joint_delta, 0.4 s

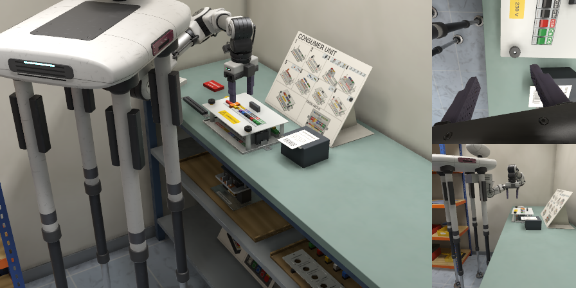R joints 13 105 63 126 62 102 151, 298 -333 216, 0 0 -100, 90 -44 0, 70. Torso joints 612. Base. Camera -1425 -893 1077, 81 31 -50, 34 -94 -3

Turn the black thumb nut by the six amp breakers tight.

R503505492501489502491500 B500500500
